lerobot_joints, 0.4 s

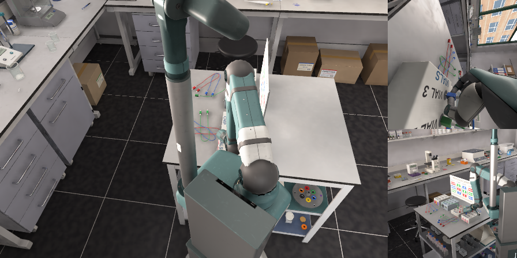R joints -47 62 131 -69 -52, 377 318 71, 66 1 -75, 6 100 6, 1, tips 17 35 106, 19 57 109, 6 45 63. Torso joints 822. Base. Camera -366 -159 1173, 46 45 -76, 66 -75 -5
{"j1.pos": -47.3, "j2.pos": 61.6, "j3.pos": 131.2, "j4.pos": -68.5, "j5.pos": -52.5, "grip.pos": 1, "thumb_x.pos": 16.9, "thumb_y.pos": 35.1, "thumb_z.pos": 106.1, "index_x.pos": 18.6, "index_y.pos": 57.3, "index_z.pos": 108.6, "middle_x.pos": 6.4, "middle_y.pos": 45.2, "middle_z.pos": 62.8, "t1.pos": 822.2, "forward.pos": 0.0, "left.pos": 0.0, "turn_left.pos": 0.0}

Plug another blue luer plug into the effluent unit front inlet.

{"j1.pos": -47.1, "j2.pos": 63.5, "j3.pos": 130.1, "j4.pos": -69.1, "j5.pos": -52.8, "grip.pos": 0, "thumb_x.pos": 20.0, "thumb_y.pos": 52.3, "thumb_z.pos": 96.3, "index_x.pos": 21.8, "index_y.pos": 40.8, "index_z.pos": 97.7, "middle_x.pos": 6.4, "middle_y.pos": 44.9, "middle_z.pos": 63.2, "t1.pos": 821.8, "forward.pos": 0.0, "left.pos": 0.0, "turn_left.pos": 0.0}
